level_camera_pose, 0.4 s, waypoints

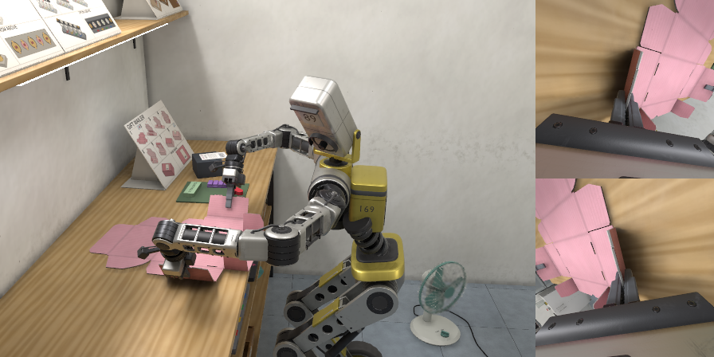R -136 809 1756, -11 84 -53, 16 54 82, 3. L -226 810 1310, 11 84 53, 17 -55 82, 2. Base. Camera 863, 0 37 93, 100 0 0
R466702689489584447516554582003 L443702577511584553517445582002 B500500500

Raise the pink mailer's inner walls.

R465697687491590458518543589000 L444697580509591541518458589000
